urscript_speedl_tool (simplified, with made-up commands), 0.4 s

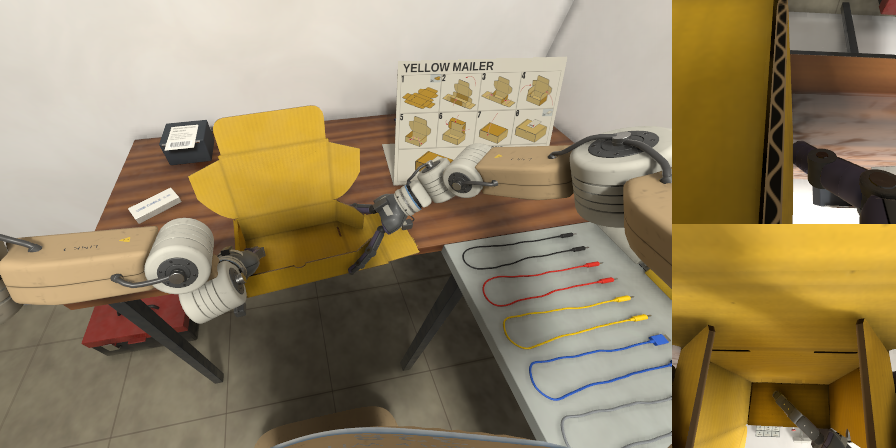R 20 527 401, -78 61 -15, 19 0 -98, 126, tips 0 -83 141, 0 80 143. L -200 524 362, -14 66 73, -97 6 -24, 3, tips 0 11 143, 0 -8 142. Base. Camera 1411, 0 76 65, 100 0 0

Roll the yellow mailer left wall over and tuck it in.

right: speedl(in_tool([0.000, 0.000, 0.000, 0.00, 0.00, 0.00]), a=5)
right: rq_move(0)
right: set_thumb([0.000, 0.000, 0.000])
right: set_index([0.000, 0.000, 0.000])
left: speedl(in_tool([0.009, -0.001, 0.011, -0.23, -0.08, 0.27]), a=5)
left: rq_move(255)
left: set_thumb([0.000, -0.007, -0.007])
left: set_index([0.000, 0.013, -0.014])
set_base([0.000, 0.000, 0.000])
